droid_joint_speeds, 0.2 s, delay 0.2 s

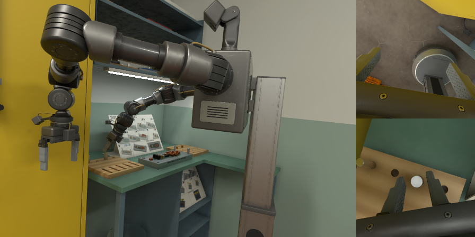R joints 82 17 -112 64 -40 -13 -57, 725 -164 84, 48 12 -87, 24 -97 0, 35. L joints 102 45 -119 99 -68 5 143, 519 362 170, 0 0 -100, 0 -100 0, 110. Torso joints 868. Base. Camera -79 934 409, 32 -94 -9, -94 -33 8

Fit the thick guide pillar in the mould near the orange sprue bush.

[-0.08, -0.02, -0.01, -0.08, 0.09, -0.01, -0.05, 0.68, 0.00, 0.00, 0.00, 0.01, 0.00, 0.00, 0.00, 0.00, 0.000, 0.000, 0.000, 0.00]
